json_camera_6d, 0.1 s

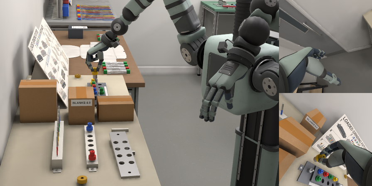R -183 -100 1910, -3 94 33, -100 -5 7, 7, tips 13 29 105, 20 48 106, 5 49 105, -9 36 49. L 181 40 1083, -4 94 33, 72 -21 66, 81, tips 13 10 103, 18 -89 104, 3 -89 105, -11 -90 102. Base. Camera 718, 4 -94 -33
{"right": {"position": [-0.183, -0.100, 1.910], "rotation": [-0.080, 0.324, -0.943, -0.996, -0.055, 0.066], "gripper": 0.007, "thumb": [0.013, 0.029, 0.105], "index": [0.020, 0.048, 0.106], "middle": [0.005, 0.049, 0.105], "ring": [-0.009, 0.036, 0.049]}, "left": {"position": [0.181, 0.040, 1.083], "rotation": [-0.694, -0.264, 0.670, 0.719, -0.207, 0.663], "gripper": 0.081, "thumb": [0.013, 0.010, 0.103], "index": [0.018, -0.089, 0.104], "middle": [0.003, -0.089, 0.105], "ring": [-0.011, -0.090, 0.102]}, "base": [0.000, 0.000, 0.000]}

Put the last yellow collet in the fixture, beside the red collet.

{"right": {"position": [-0.180, -0.096, 1.963], "rotation": [-0.155, 0.323, -0.934, -0.987, -0.078, 0.137], "gripper": 0.000, "thumb": [0.014, 0.037, 0.102], "index": [0.019, 0.043, 0.104], "middle": [0.005, 0.045, 0.103], "ring": [-0.008, 0.036, 0.048]}, "left": {"position": [0.181, 0.040, 1.083], "rotation": [-0.694, -0.264, 0.670, 0.719, -0.208, 0.663], "gripper": 0.081, "thumb": [0.013, 0.010, 0.103], "index": [0.018, -0.089, 0.104], "middle": [0.003, -0.089, 0.105], "ring": [-0.011, -0.090, 0.102]}, "base": [0.000, 0.000, 0.000]}
